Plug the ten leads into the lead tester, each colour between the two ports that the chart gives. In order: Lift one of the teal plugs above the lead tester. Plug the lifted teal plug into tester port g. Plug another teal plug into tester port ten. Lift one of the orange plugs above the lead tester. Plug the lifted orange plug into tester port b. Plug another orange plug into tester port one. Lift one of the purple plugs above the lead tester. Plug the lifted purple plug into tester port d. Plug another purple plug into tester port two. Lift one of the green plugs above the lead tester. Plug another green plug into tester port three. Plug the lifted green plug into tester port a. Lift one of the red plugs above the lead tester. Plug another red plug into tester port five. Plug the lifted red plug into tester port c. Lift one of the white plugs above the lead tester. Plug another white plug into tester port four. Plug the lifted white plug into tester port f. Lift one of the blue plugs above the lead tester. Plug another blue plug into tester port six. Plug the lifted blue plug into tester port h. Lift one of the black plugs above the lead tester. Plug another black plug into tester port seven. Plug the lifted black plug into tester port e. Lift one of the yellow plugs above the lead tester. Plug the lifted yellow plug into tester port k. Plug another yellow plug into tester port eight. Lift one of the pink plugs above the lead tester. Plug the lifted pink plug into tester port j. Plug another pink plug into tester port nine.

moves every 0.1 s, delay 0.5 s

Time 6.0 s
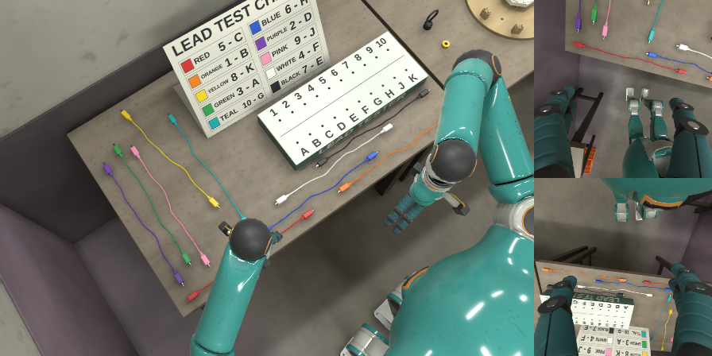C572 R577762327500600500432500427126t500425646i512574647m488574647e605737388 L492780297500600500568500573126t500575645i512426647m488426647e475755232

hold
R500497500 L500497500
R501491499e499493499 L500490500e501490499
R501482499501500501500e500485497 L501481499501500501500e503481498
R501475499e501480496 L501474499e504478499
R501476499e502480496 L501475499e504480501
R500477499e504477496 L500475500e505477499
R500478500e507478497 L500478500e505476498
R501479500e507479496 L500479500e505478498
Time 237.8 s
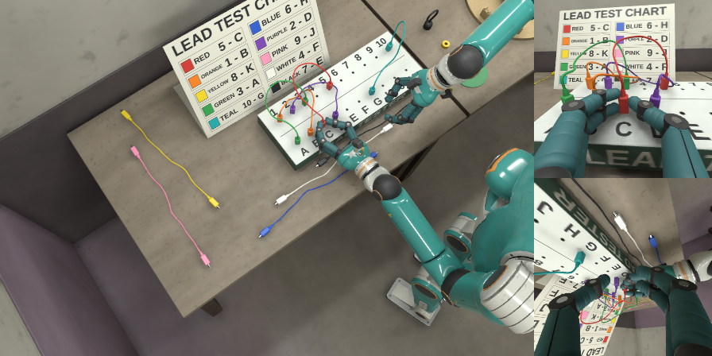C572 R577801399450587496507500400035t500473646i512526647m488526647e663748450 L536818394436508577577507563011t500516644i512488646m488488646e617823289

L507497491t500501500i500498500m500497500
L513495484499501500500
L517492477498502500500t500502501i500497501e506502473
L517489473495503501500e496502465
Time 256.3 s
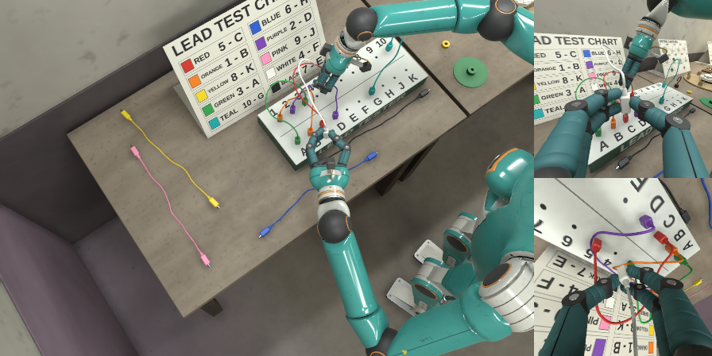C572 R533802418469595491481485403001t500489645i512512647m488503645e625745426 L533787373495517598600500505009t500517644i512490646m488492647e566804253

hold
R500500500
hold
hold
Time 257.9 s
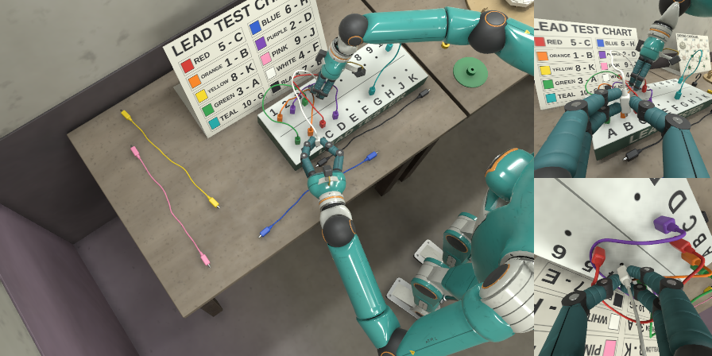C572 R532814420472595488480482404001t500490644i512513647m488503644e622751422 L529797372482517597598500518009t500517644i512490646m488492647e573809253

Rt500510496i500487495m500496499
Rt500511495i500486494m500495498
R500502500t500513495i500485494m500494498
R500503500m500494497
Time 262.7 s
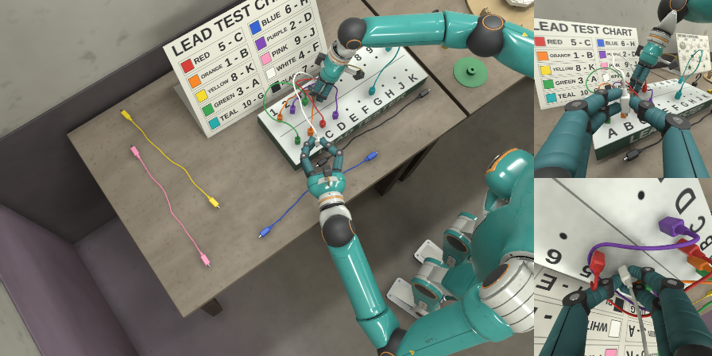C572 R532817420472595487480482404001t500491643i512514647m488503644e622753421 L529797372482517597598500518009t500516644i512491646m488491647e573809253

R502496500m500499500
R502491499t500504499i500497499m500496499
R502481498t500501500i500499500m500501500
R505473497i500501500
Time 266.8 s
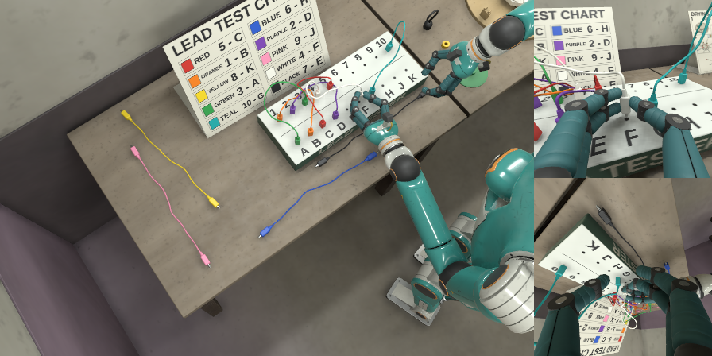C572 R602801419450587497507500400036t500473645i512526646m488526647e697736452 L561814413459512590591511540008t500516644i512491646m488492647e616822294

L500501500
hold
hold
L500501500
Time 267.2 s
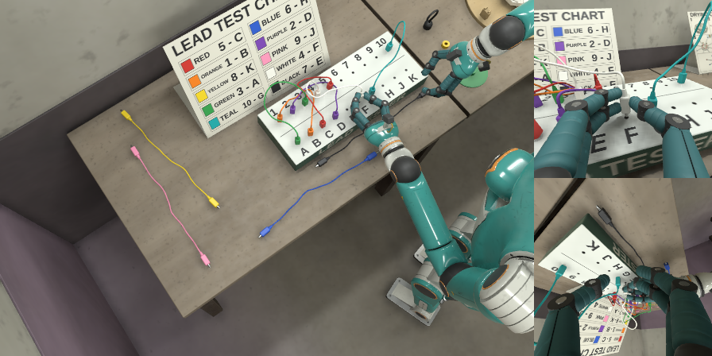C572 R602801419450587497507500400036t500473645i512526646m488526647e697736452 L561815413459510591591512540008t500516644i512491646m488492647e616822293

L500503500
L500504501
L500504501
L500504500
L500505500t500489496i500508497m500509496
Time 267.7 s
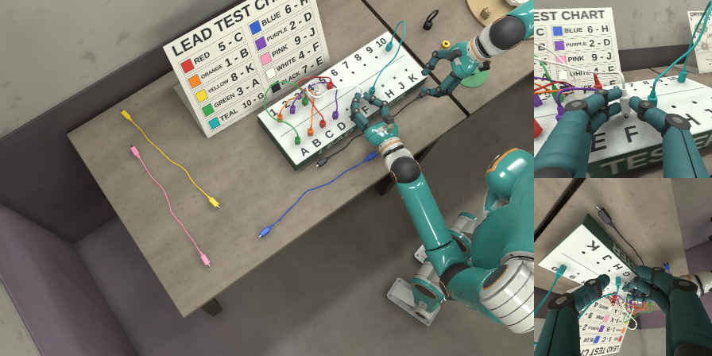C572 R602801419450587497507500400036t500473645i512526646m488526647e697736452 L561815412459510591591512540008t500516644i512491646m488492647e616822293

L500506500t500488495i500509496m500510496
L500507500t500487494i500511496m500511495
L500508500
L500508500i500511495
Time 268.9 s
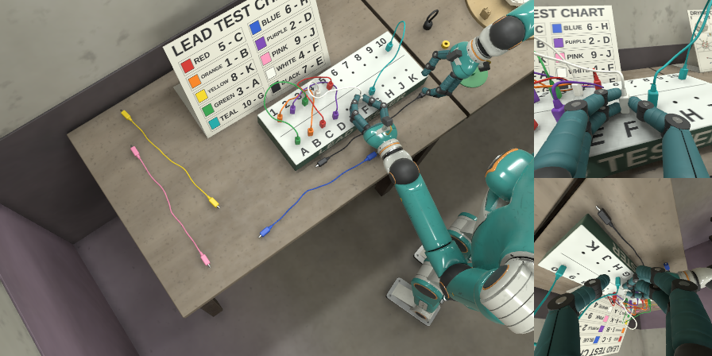C572 R602801419450587497507500400036t500473645i512526646m488526647e697736452 L561818413459509591591512540008t500515644i512490646m488491647e616822293

hold
L500507500
L500504500
L500501500
L500499500
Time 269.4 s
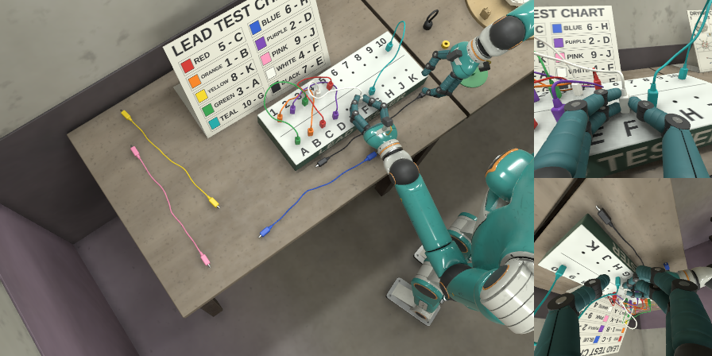C572 R602801418450587497507500400036t500473645i512526646m488526647e697736452 L561818413459509591591512540008t500515643i512490646m488491647e616822292

L500498500
hold
Lt500493497i500507497m500509496
hold
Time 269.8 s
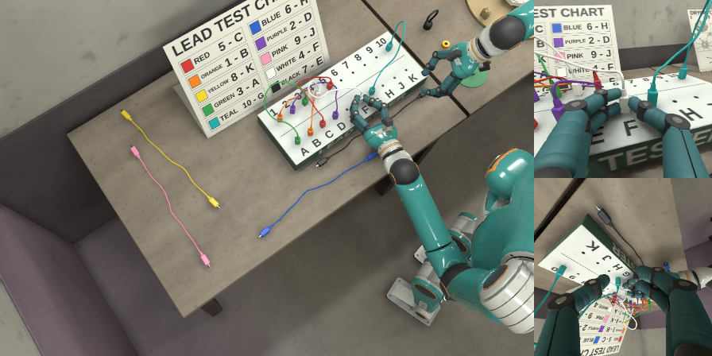C572 R602801419450587497507500400036t500473645i512526646m488526647e697736452 L561818412459510591591512540008t500515644i512490646m488491647e617823292

Lt500490496i500509496m500511495
L500500500t500488495i500510496
L500501500t500490496i500508497m500509496
L500502500t500497499i500502499m500503499
Lt500501500i500499500m500499500
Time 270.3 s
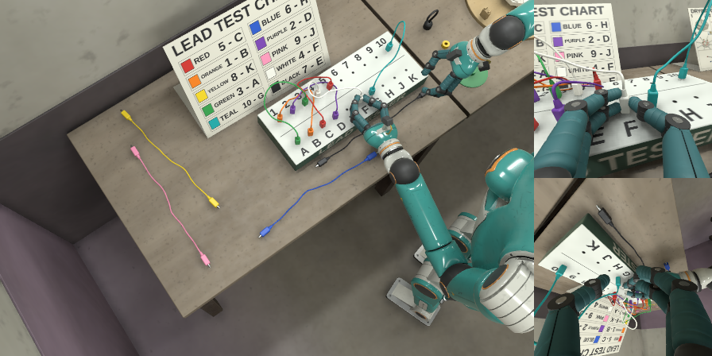C572 R602801419450587497507500400036t500473645i512526646m488526647e697736452 L561818412459511591591512540008t500515644i512490646m488491647e617823293

Lt500502500i500498500m500498500
Lt500503500i500497500m500497500
Lt500504500i500496500m500496500
Lt500506501i500491500m500490500
Lt500504501
Lt500501501
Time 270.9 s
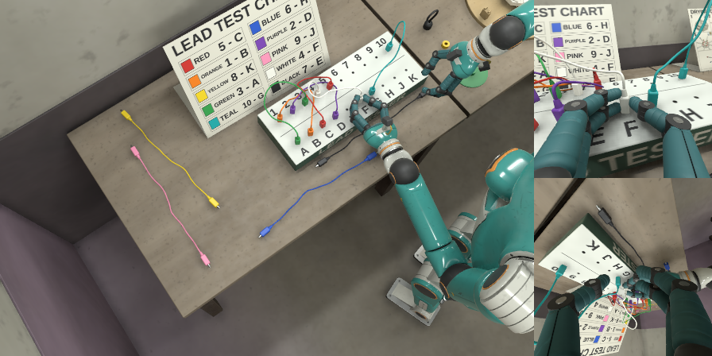C572 R602800419450587497507500400036t500473645i512526646m488526647e697736452 L561818412459510591591512540010t500517644i512489646m488490647e617822293

Lt500498501
L501500499t500498501
L503498495
L505496489
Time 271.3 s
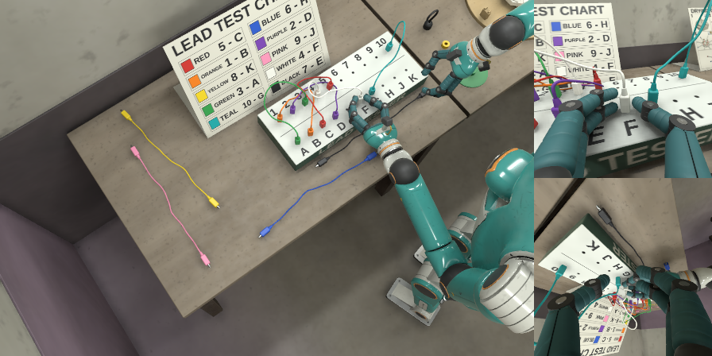C572 R602801419450587497507500400036t500473645i512526646m488526647e697736452 L561818412459510591591512540022t500522644i512483646m488484647e617822293

L507494480499501501500
L509492472498502501500
L505489467494503501500
L501486467491506502500e475502467
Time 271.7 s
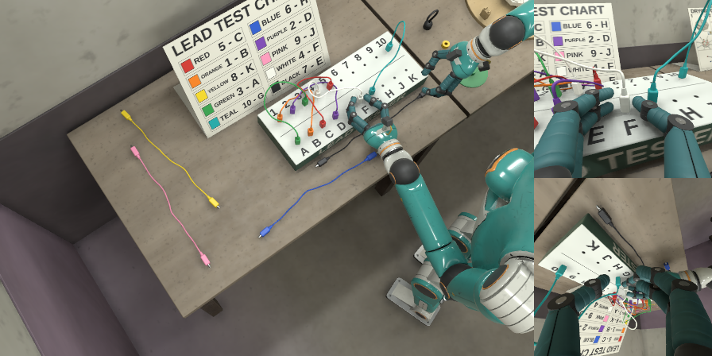C572 R602801419450587497507500400036t500473645i512526646m488526647e697736452 L561818412459511591591512540025t500521646i512479646m488479647e617822292

L496486470488508503500e458500470
L491487473485509503500
L489487475484509504500
L489487475484510504500
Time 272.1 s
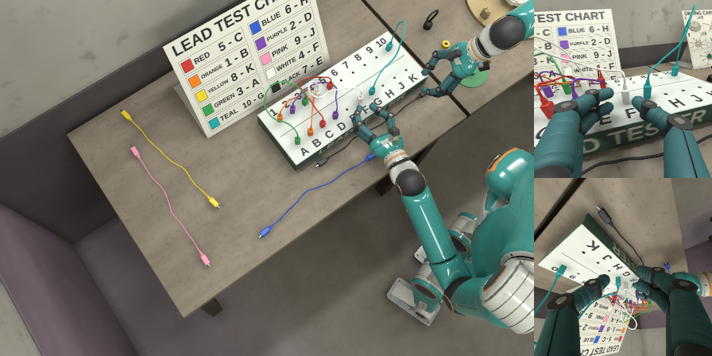C572 R602801419450587497507500400036t500473645i512526646m488526647e697736452 L565815402460513591592513538025t500521646i512479646m488479647e619824285

L488489475484510504500
L486490475484510504500
L482493476484509503500
L478496477484509503500
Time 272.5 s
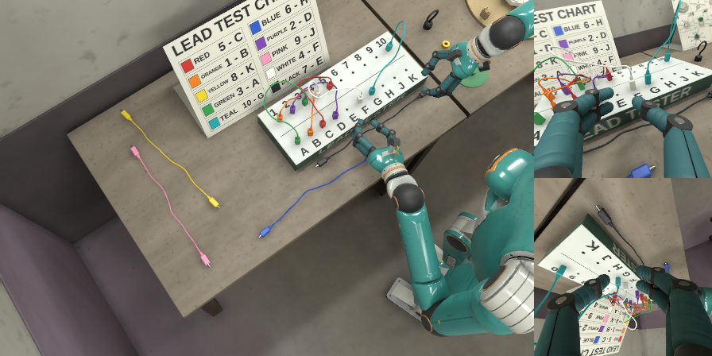C572 R602801419450587497507500400036t500473645i512526646m488526647e697736452 L563810389470529591594523523025t500521646i512479646m488479647e604824272

L473499476484510504500
L469500475484510504500
L468500475484509503500
L469501476484509503500
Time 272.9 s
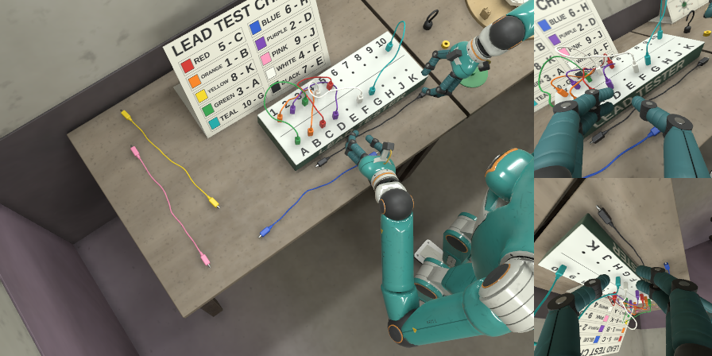C572 R602801419450587497507500400036t500473645i512526646m488526647e697736452 L558806380480547586595532505025t500521646i512479646m488479647e582817266

L470501476484510504500
L470500475484510504500
L470500475484509503500
L471501475484509503500
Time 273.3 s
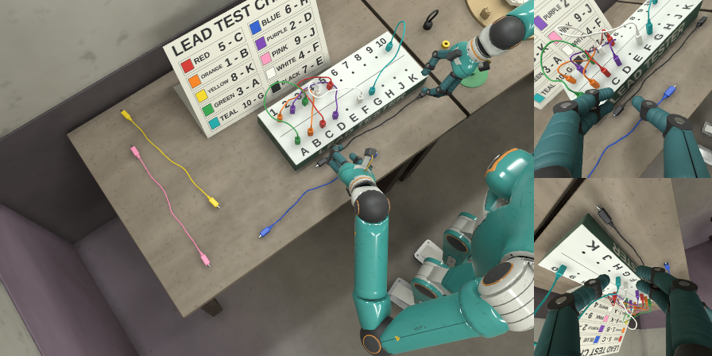C572 R602801419450587497507500400036t500473645i512526646m488526647e697736452 L546805367489567573592535481025t500521646i512479646m488479647e563805260

L471501475484509504500
L469501474484509504500
L468503474484510504500
L468506474483510504500t500501500
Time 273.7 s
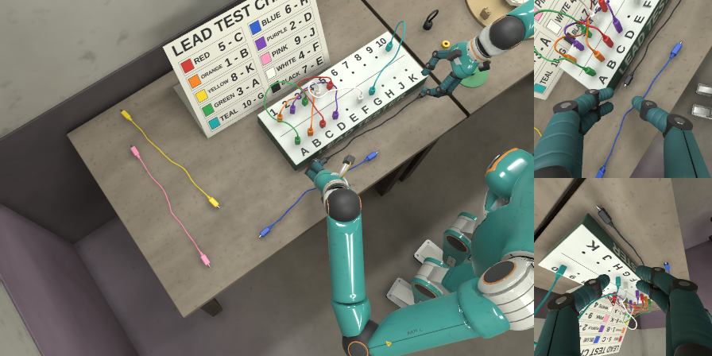C572 R602801419450587497507500400036t500473645i512526646m488526647e697736452 L533806356495583556586533460025t500521646i512479646m488479647e551791257

L466508475483509504500
L465509475484509504500i500499501
L467511477486508504500t500501500
L470514480487507504500
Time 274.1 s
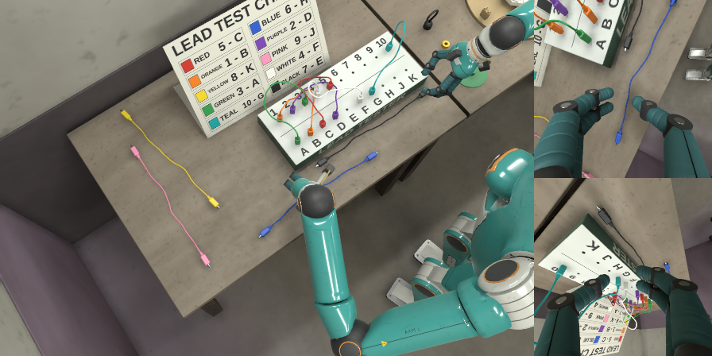C572 R602801419450587497507500400036t500473645i512526646m488526647e697736452 L522807345496592538579526444025t500521646i512479646m488479647e544780256

L479518486491505502500
L488520493495503501500
L495516496497502501500
L498510498
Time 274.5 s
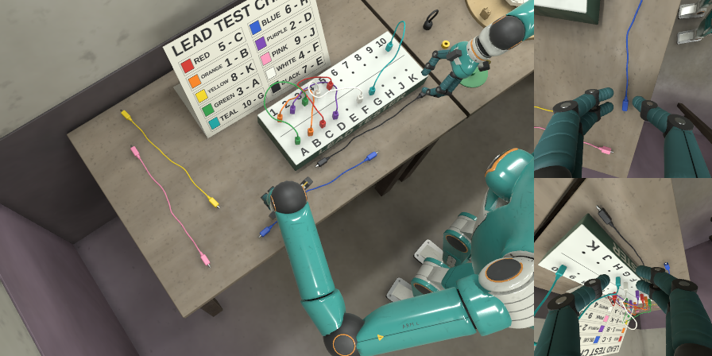C572 R602801419450587497507500400036t500473645i512526646m488526647e697736452 L505811332495599513567513427026t500522646i512479647m488479647e539772258

L499505500
L500502500
hold
hold
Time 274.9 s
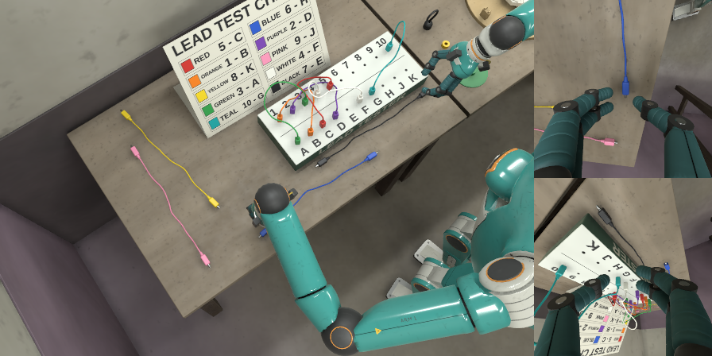C572 R602801419450587497507500400036t500473645i512526646m488526647e697736452 L498817327494600502562506422027t500523646i512478647m488479647e538770261

L500505501500498501500t500499500i500501500
L501511501500497501500i500502499m500502499
L501518501500496500500t500498500m500501500
L500521501500495500500m500501500
L501518500i500501500
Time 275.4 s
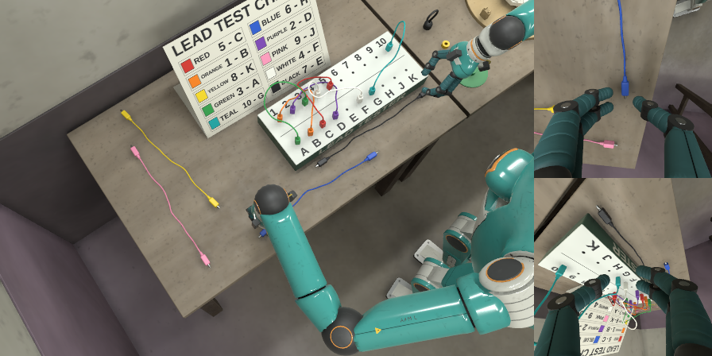C572 R602801419450587497507500400036t500473645i512526646m488526647e697736452 L497820326493600501561505421027t500523646i512478647m488479647e538771261

L501512500500499500500
L500509500
L500509500
L500507500
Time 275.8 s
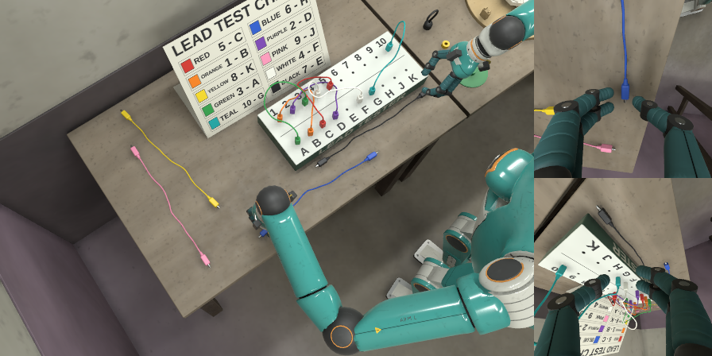C572 R602801419450587497507500400036t500473645i512526646m488526647e697736452 L497824326492600501564505423025t500522646i512480646m488480647e539773261

L500506500t500495500i500504500m500505500
L500506501
Li500505500m500506500
Lt500495500i500505500m500506500
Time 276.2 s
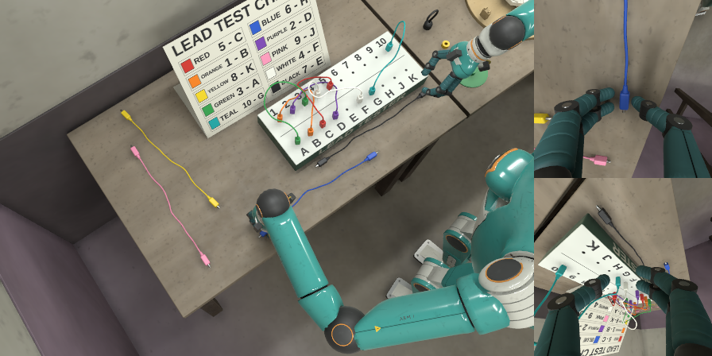C572 R602801419450587497507500400036t500473645i512526646m488526647e697736452 L498831326492600500566505425023t500521646i512480646m488480647e540776262

Lt500495500i500505500m500506500
Lt500495500i500505500m500506500
Lt500497500i500505500m500506500
Lt500497499i500502500m500503499
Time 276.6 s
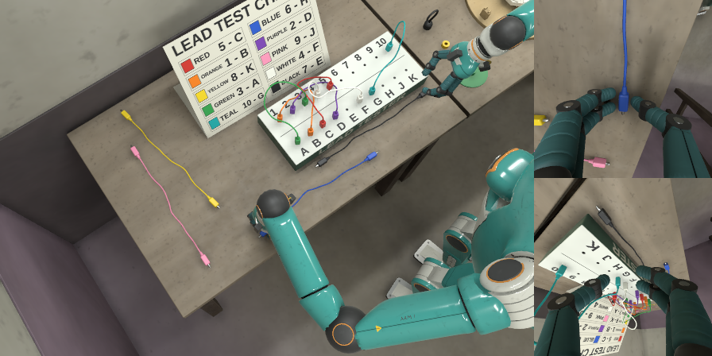C572 R602801419450587497507500400036t500473645i512526646m488526647e697736452 L498831326493600500566505425019t500519646i512483646m488483647e540776262

Lt500490496i500505497m500506496
Lt500484493i500509495m500510494
Lt500482493i500510495m500511495
hold
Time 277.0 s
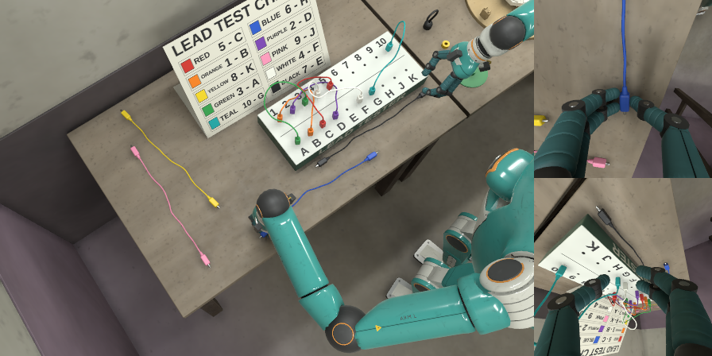C572 R602801419450587497507500400036t500473645i512526646m488526647e697736452 L498831326493600500566504425012t500518646i512488647m488489647e540776263

Lt500484494i500510496
hold
hold
L500500501501500500500
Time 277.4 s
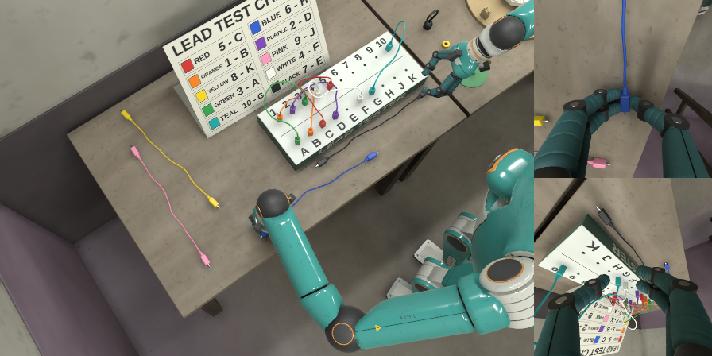C572 R602801419450587497507500400036t500473645i512526646m488526647e697736452 L498831326493600500566505425009t500516645i512490646m488491646e540776263

L500494501502500499500
L502482503503500497500
L505469504505500494500
L509463505507501491500
L511462507509501488500
L513463509511501486500
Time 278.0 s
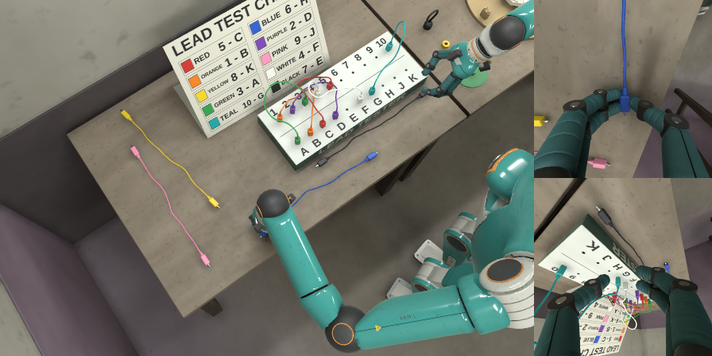C572 R602801419450587497507500400036t500473645i512526646m488526647e697736452 L498831326493600500566505425009t500516645i512489646m488491646e540776262

L516464510511501485500e495487499
L520466513511502485500e495485499
L523467517511502485500e496490503
L527467520511501485500e496491503
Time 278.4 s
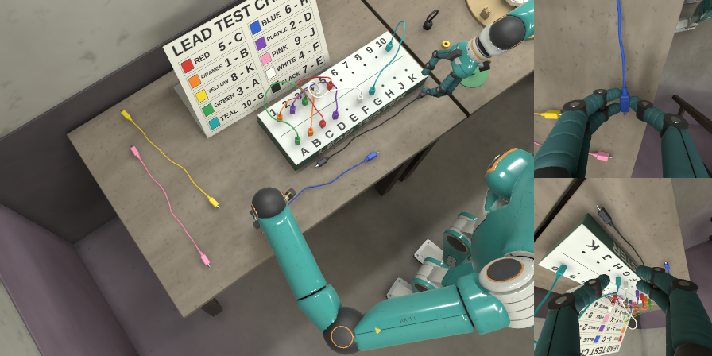C572 R602800419450587497507500400036t500473645i512526646m488526647e697736452 L500820328501600508566505425009t500516645i512489646m488491647e539773261

L530469522511501484500e497495504
L531468523511502484500
L532468523511502485500
L533469523512501485500
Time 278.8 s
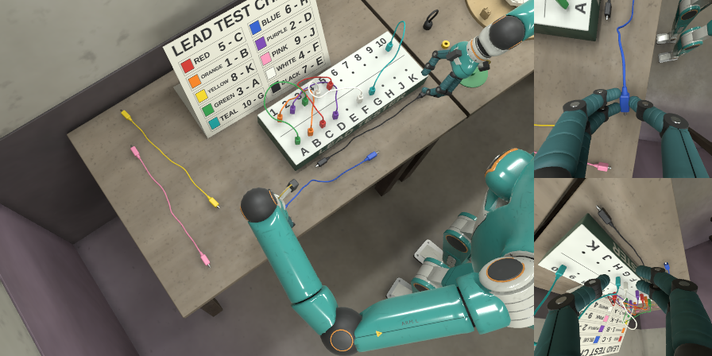C572 R602800419450587497507500400036t500473645i512526646m488526647e697736452 L508804333522595523566503425009t500516645i512489646m488491647e537768261

L532470523512501485500
L532473523511501485500
L533474524511501484500
R499501499500499500500 L534475523511502484500
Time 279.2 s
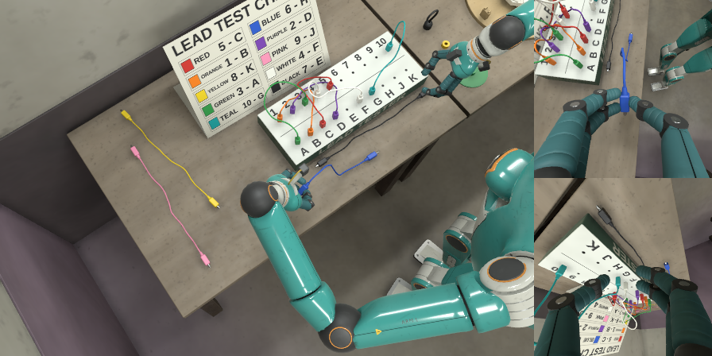C572 R602801419450587497507500400036t500473645i512526646m488526647e697736452 L520789343543582538565501424009t500516645i512489646m488491647e536766263

R498503497500497500500 L533473521511501485500
R496504493500495499500 L528469520511500487500
R494505490500494498500 L523464518510500488500
R491505488500492498500 L519461515508500489500e503506518
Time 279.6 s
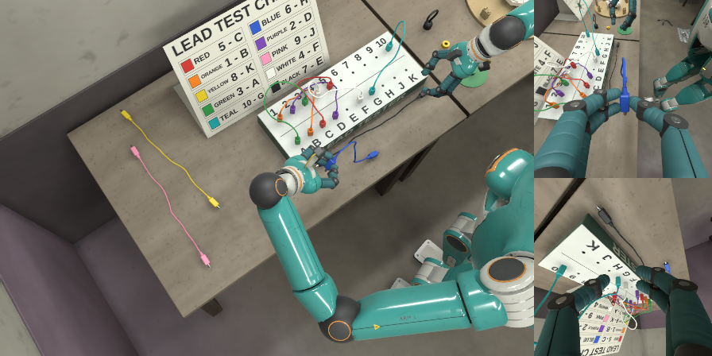C572 R602801419450587497507500400036t500473645i512526646m488526647e697736452 L533777352557566548564501423009t500515645i512489646m488491647e537770268

R490506486501491498500 L516461513507499491500i500512495m500512495
R490507486501490498500 L515468517506498492500
R491507487500490498500 L516478523505498494500
R493506489500492498500 L515488528504498495500
